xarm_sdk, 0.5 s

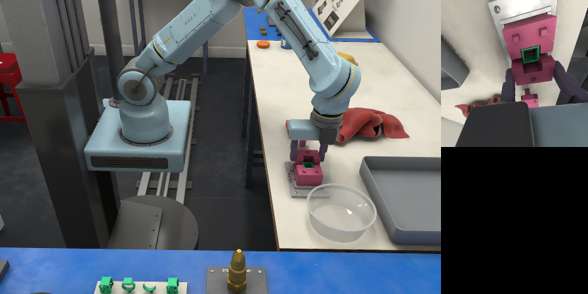R 522 -298 54, 0 -1 -100, -100 0 0, 54. Camera 297 -1022 583, 0 82 -58, 100 2 2
arm.set_servo_cartesian([521.5, -297.6, 54.3, 179.9, -0.5, -89.8])
arm.set_gripper_position(634)

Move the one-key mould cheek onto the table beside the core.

arm.set_servo_cartesian([528.0, -236.3, 41.9, 179.8, -0.5, -89.8])
arm.set_gripper_position(577)
